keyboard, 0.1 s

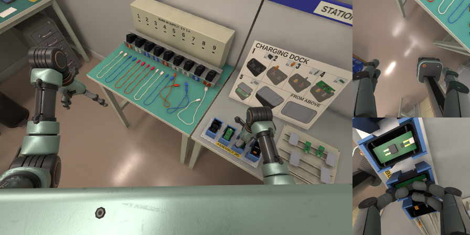R 320 785 289, 9 99 -6, 79 -3 62, 6, tips 0 -14 130, 12 11 132, -12 8 130. L -367 596 382, 0 100 0, 100 0 1, 126, tips 0 75 145, 12 -74 147, -12 -74 147. Base. Camera 1645, 0 88 47, 100 0 0

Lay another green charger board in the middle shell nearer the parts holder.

R> d3 r4 s1 z14 thumb 0 -5 0 index 0 6 -1 middle 0 7 0
